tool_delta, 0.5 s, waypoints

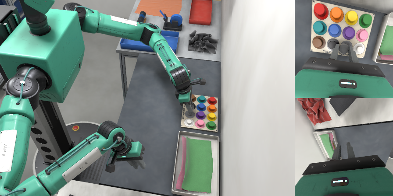R -34 940 493, 42 91 -7, -89 42 16, 20. L 207 1038 859, 34 94 -6, -18 0 -98, 31. Base. Camera 1092, 0 75 66, 100 0 0

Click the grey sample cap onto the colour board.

R500500500 L497513514500500500494 B500500500
